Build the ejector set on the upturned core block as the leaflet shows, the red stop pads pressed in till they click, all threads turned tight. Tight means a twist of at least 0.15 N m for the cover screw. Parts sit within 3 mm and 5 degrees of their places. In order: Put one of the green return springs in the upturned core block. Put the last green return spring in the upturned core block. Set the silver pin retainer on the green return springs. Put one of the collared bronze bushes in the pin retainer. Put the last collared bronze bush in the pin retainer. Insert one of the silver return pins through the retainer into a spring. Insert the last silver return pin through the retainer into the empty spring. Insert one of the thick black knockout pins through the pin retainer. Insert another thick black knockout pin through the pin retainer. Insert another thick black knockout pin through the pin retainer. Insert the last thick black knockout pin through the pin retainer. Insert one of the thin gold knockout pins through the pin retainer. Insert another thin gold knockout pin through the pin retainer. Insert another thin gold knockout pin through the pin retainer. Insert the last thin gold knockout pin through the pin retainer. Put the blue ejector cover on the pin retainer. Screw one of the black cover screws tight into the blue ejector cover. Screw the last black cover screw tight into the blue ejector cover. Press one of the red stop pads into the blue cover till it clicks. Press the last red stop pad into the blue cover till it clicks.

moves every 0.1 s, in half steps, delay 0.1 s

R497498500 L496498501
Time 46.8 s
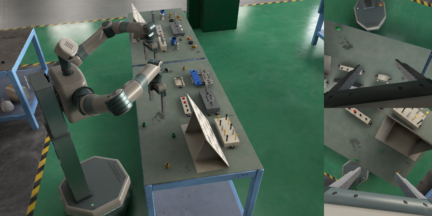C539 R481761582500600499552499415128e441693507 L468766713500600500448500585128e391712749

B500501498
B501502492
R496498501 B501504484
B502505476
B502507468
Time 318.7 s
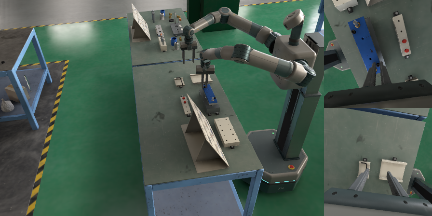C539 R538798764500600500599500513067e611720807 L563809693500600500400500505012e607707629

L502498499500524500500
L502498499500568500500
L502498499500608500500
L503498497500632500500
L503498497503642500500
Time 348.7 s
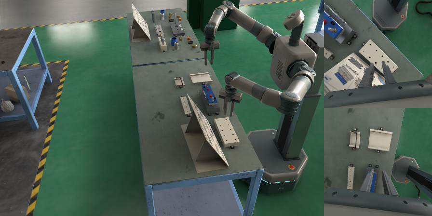C539 R572777720500600500599500513032e611703795 L589798600500600500587500451030e649729539

hold
hold
hold
hold
hold
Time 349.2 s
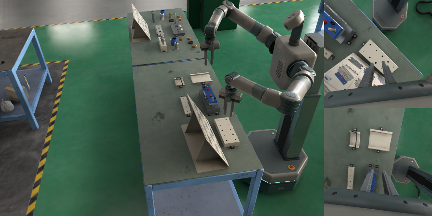C539 R572777720500600500599500513032e611703795 L589798600500600500587500451030e649729539

done
